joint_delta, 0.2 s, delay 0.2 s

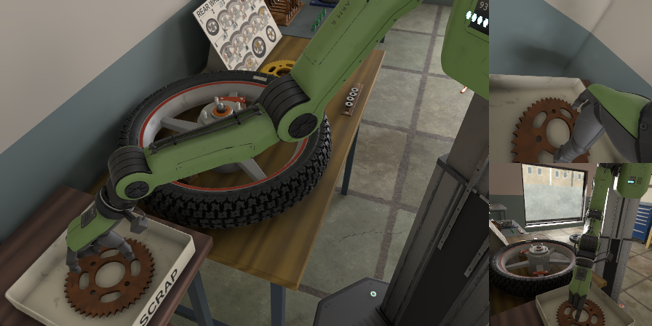R joints 30 6 58 -52 9, 654 -233 131, 0 0 -100, 98 -18 0, 58, tips 15 -3 125, 15 97 125, 7 43 74, -10 40 66. Torso joints 896. Base. Camera 552 268 777, -27 -66 -70, -90 43 -6

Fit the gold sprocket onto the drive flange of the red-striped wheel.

R449526706335547499t500501499i500499500m500500500r500500500 B500500500
